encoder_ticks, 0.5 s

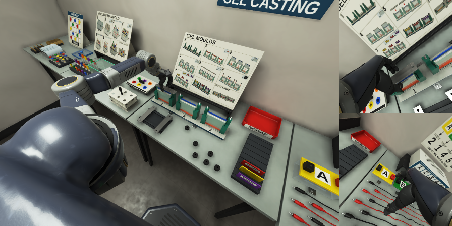R joints 80 66 -63 111 62 -87 17, 452 -359 203, 0 0 -100, 100 0 0, 96, tips 15 -12 123, 21 106 124, 4 106 125, -13 107 122, -28 104 102. L joints 67 81 -88 68 81 -53 0, 589 450 120, -2 1 -100, -100 3 2, 36, tips 15 -21 125, 24 -72 125, 6 -72 125, -10 -40 64, -21 -39 58. Torso joints 559. Base. Head 37 49. Camera 96 47 618, 52 40 -75, 60 -80 0
2963,2796,1327,3313,2749,1060,2242,96,15,-12,123,21,106,124,4,106,125,-13,107,122,-28,104,102,2811,2974,1049,2825,2968,1449,2043,36,15,-21,125,24,-72,125,6,-72,125,-10,-40,64,-21,-39,58,559,0,0,2048,2470,2602

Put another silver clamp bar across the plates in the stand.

2962,2797,1328,3313,2750,1059,2243,96,15,-12,123,21,106,124,4,106,125,-13,107,122,-28,104,102,2880,2961,1115,2825,3138,1341,1682,37,15,-21,125,24,-73,125,6,-73,125,-10,-40,66,-21,-39,59,558,0,0,2048,2470,2602
